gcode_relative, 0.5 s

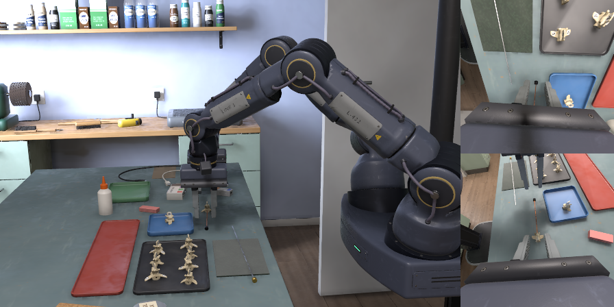R 514 -256 59, 4 71 -70, 100 -6 0, 30. L 522 -77 54, -1 -6 -100, 100 -4 0, 30. Base. Camera 535 1173 499, -6 -97 -23, -100 7 -2

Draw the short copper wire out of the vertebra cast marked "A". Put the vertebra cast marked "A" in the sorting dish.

T1 G91 G1 X1.4 Y20.9 Z-17.3 A0.0 B0.1 C0.5 S16.4
T2 G91 G1 X-0.6 Y-6.8 Z-33.2 A0.0 B0.0 C0.0 S22.1
